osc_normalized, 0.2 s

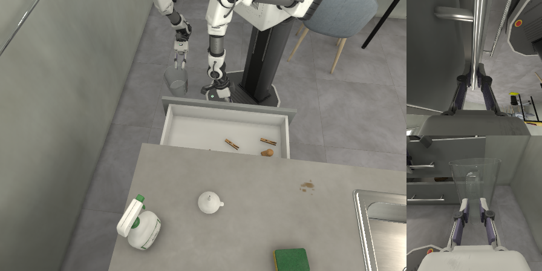R 473 -84 190, 64 71 -31, 74 -67 -1, 20. L 423 257 181, -16 35 -93, -70 -70 -14, 11. Camera 959 728 1159, -30 -38 -88, -79 62 0

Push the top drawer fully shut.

[-0.001, -0.006, 0.000, 0.000, 0.000, 0.000, 0.99, 0.091, 0.089, 0.003, 0.042, -0.061, -0.014, 1.00]
